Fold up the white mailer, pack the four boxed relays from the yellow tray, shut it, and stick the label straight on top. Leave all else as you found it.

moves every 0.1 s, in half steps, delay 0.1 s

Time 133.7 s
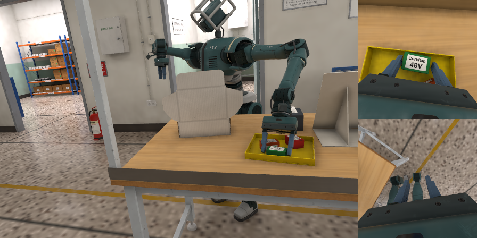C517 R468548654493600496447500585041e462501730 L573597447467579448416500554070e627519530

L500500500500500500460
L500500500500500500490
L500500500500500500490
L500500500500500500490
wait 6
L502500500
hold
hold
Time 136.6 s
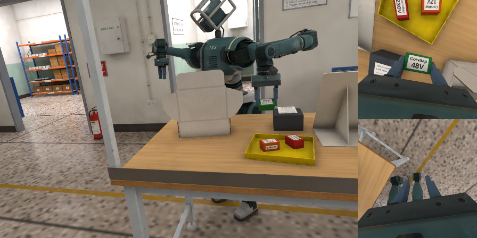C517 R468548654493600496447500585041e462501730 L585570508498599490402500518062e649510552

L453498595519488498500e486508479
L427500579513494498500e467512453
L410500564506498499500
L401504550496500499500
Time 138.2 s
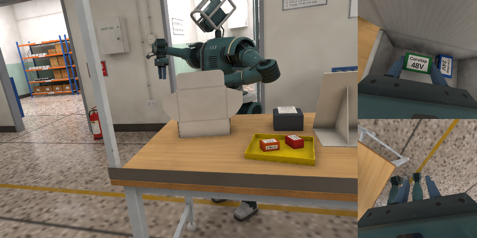C517 R468548654493600496447500585041e462501730 L527594527493579438401500511062e592536520

L502518498
L502508500
hold
L500500500
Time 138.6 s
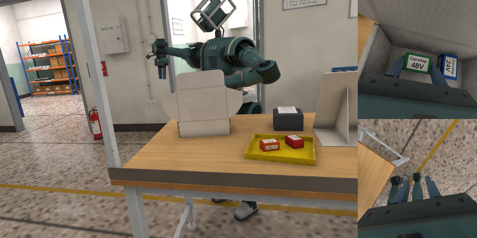C517 R468548654493600496447500585041e462501730 L527597527493579439401500511062e592537520

hold
L500500500500502500512
hold
L500492500
L500454500
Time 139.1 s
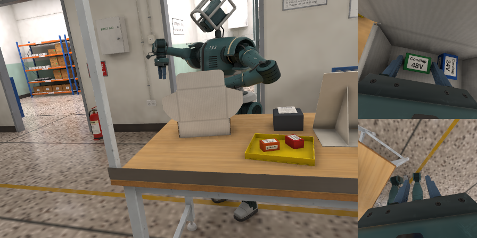C517 R468548654493600496447500585041e462501730 L527597527493579439401500512074e592537520

L502414502
L509398506506498499500
L521406506515498497500
L555436511534500494500
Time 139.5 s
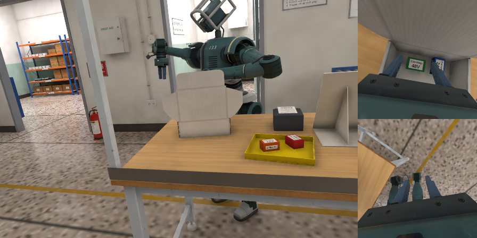C517 R468548654493600496447500585041e462501730 L529579528493581441401500511074e595532520

L586468517553500492500
L602484520563498492500
L604488519563498492500
L604492508554500494500e622454575
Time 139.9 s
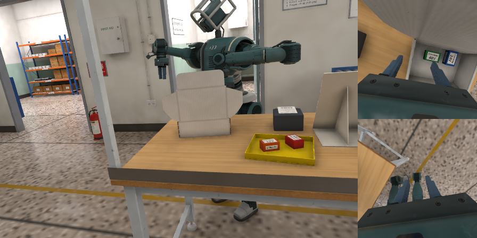C517 R468548654493600496447500585041e462501730 L547572531498597475401500511074e617520525

L603494494544500494500e603468575
L601498475527498497500
L596502458
L592506447
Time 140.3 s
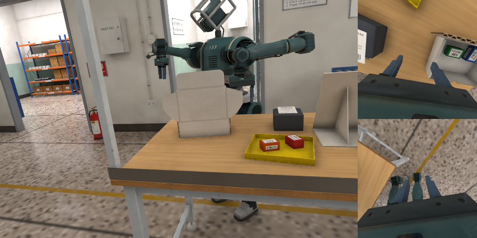C517 R468548654493600496447500585041e462501730 L568571529499600501401499511074e640512541

L582506437496500499500
L556512421490498498500
L529516406484494499503e499506496
L502518398480492500500
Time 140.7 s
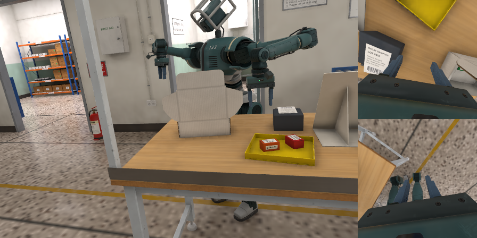C517 R468548654493600495447500585041e462501730 L583573514500600497400500510074e648508552

L484518397478492500500
L473520397478492500500
L471520397477492502500
L471520397477492502500
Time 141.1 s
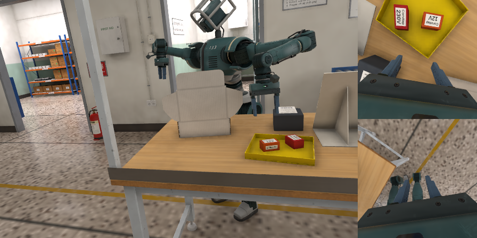C517 R468548654493600496447500585041e462501730 L580577492500598482400501504077e643510544

L471520397475492501504
L471520398475492501500
L472518405478492500500
L479510439485494501500
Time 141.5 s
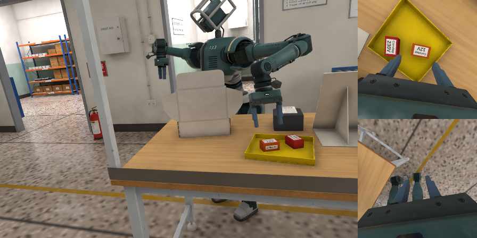C517 R468548654493600496447500585041e462501730 L575581471501594466400500498081e634514535

L490504478
hold
hold
hold
